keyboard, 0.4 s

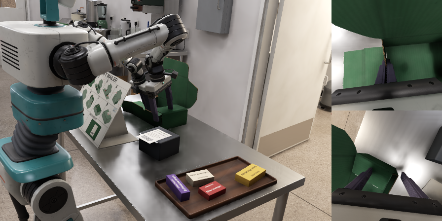R 22 492 1318, 20 96 17, -55 25 -79, 102. L -55 554 1528, 28 92 25, 66 0 -75, 2. Base. Camera 573, 2 34 94, 100 -7 0

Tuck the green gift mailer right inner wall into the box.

R> d3 r2 w5 q1 x25 L> x2
